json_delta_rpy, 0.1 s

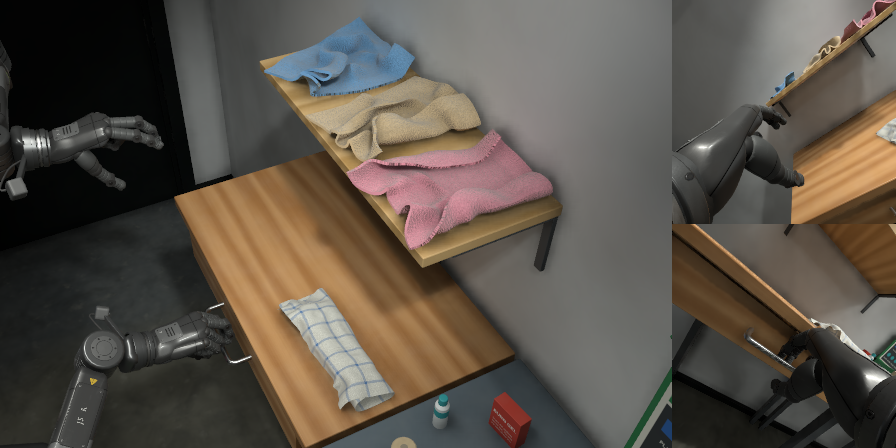R 521 -55 695, 54 2 -84, 84 3 55, 31, tips 15 24 124, 24 70 125, 6 70 125, -10 40 66, -21 39 60. L 481 109 1015, 69 -6 -72, -72 6 -69, 85, tips 15 3 125, 24 -96 126, 7 -97 125, -10 -40 66, -21 -39 60. Base. Camera 348 -911 1771, 32 66 -68, 89 -45 -1

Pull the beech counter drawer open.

{"right": {"position": {"x": 0.1, "y": 0.0, "z": -1.2}}, "left": {"grip": 0.89}}
